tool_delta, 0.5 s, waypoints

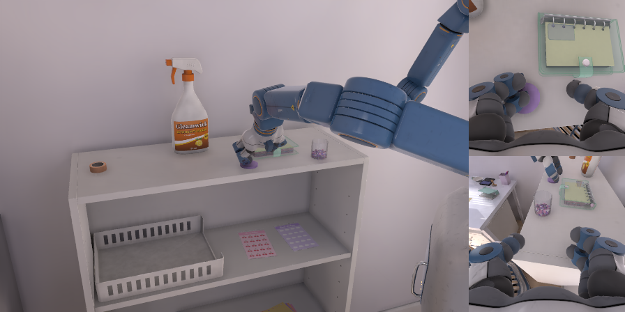R 354 372 1145, -82 43 -38, -42 0 91, 60, tips 0 -42 116, 15 40 117, -15 40 117. L 66 398 1041, -8 78 62, 93 -16 32, 50, tips 0 37 108, 15 -36 110, -15 -36 110. Camera 1482, 0 37 93, 100 0 0

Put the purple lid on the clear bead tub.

R500500500500500500501t500500500i500499500m500499500 L480557499488491514501t500500500i500501500m496500501
